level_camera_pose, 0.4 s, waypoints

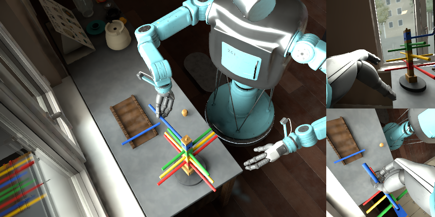R -129 1084 595, -36 69 -63, 53 71 47, 7, tips 14 36 124, 23 58 125, 6 58 126. L 233 1199 442, -76 65 6, 48 49 73, 96, tips 15 12 123, 21 -106 124, 4 -106 125. Base. Camera 2094, -9 86 50, 99 11 0
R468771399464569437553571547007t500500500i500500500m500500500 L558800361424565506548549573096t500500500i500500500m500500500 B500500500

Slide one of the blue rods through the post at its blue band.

R479771384464569437553571547000t500512496i499496499m500494497
